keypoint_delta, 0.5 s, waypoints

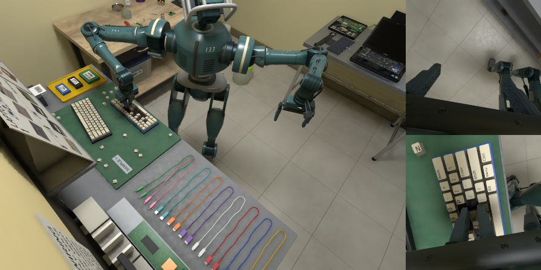R -333 968 917, -12 98 12, 68 0 73, 15. L 432 756 669, 0 100 0, -97 0 24, 110. Base. Camera 1825, 6 80 60, 100 -8 0

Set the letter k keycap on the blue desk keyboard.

R500503500490500488510500511 L500500500
